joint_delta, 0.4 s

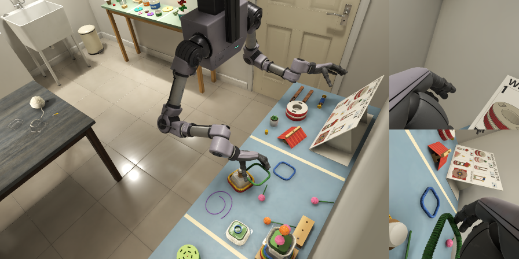R joints -7 35 119 57 -57 -76, 487 -319 140, 62 -10 -78, 23 97 5, 95, tips 15 -12 123, 25 100 124, 5 96 125, -15 89 122, -37 89 109. L joints -15 19 109 -46 -45 129, 486 429 192, 86 -3 -51, -16 -96 -22, 96, tips 15 12 123, 26 -105 124, 5 -106 125, -16 -106 122, -40 -102 103. Torso joints 514. Base. Camera 838 -886 1151, -54 42 -73, 71 70 -13

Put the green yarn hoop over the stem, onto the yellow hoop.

R304627604425678643485t501514503i499490502m500496500r500500500l500500500 L502499499498499500500 B500500500
